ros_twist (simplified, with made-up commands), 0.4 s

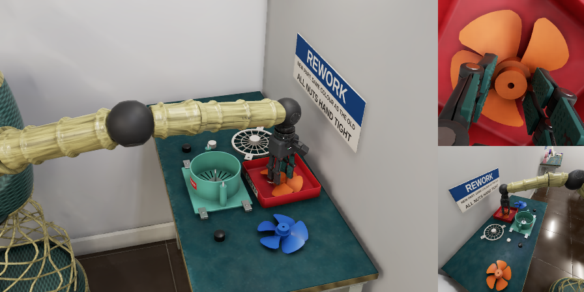R 944 -433 44, 0 0 -100, -97 -24 0, 42. Camera 319 -1510 1025, 29 76 -58, 93 -36 0

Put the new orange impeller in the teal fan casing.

twist: {linear: {x: 0.001, y: 0.000, z: 0.024}, angular: {x: 0.00, y: 0.00, z: 0.00}}
gripper: {position: 0.050}
